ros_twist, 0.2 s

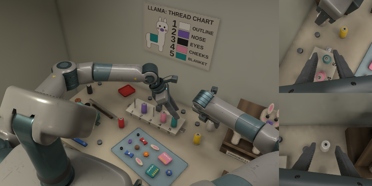R 704 -318 66, 45 -21 -87, -42 -91 0, 57. L 666 -152 114, 14 -48 -87, -96 -26 0, 45. Base. Camera -134 -248 921, 71 25 -65, 32 -95 -1

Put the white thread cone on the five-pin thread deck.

right_twist: {linear: {x: 0.038, y: -0.019, z: -0.075}, angular: {x: 0.00, y: 0.00, z: 0.00}}
right_gripper: {position: 0.057}
left_twist: {linear: {x: 0.002, y: 0.001, z: 0.050}, angular: {x: 0.00, y: 0.00, z: 0.00}}
left_gripper: {position: 0.045}
cmd_vel: {linear: {x: 0.000, y: 0.000}, angular: {z: 0.00}}
